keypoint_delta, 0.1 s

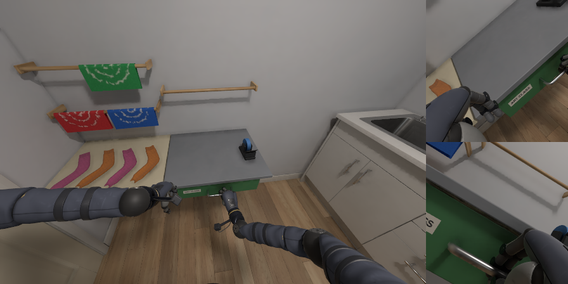R 48 750 449, -27 66 70, -9 -74 67, 0, tips 14 43 123, 23 51 123, 5 50 122, -10 43 56, -22 41 51. L -170 548 293, 8 100 -1, -4 -1 -100, 56, tips 15 -11 125, 23 -82 126, 6 -82 125, -10 -40 66, -21 -39 59. Base. Head 0 39. Camera 1456, 0 63 78, 100 0 0

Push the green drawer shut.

R501496504500500500500500500t500506498i500499499m500499499r500500500l500500500 L500500500t500500500i500500500m500500500r500500500l500500500 B500500500
